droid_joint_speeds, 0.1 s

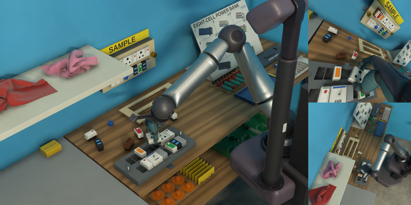R joints -17 41 67 102 104 -83 -59, 352 372 99, 0 -1 -100, 97 -23 0, 40, tips 15 20 124, 24 75 125, 6 75 125, -10 42 56, -22 42 51. Torso joints 574. Base. Camera -785 955 1148, 73 -38 -57, -50 -87 -5

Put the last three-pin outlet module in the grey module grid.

[0.33, 0.05, 0.16, 0.15, -0.33, 0.62, -0.79, 0.73, 0.000, 0.000, 0.000, 0.000, 0.000, 0.000, 0.000, 0.000, 0.000, 0.000, 0.000, 0.000, 0.000, 0.000, 0.000, 0.000, 0.000, 0.000, 0.00]
